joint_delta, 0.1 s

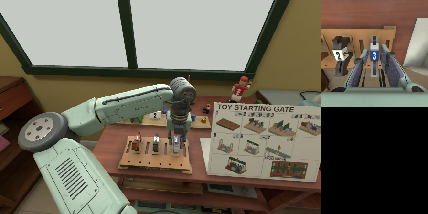R joints -60 99 74 128 -107 -97 109, 583 -34 75, 0 0 -100, 0 -100 0, 32. Torso joints 608. Base. Camera 242 6 529, 78 6 -62, 8 -100 0

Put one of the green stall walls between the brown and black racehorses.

R501505488495489493501500 B500500500
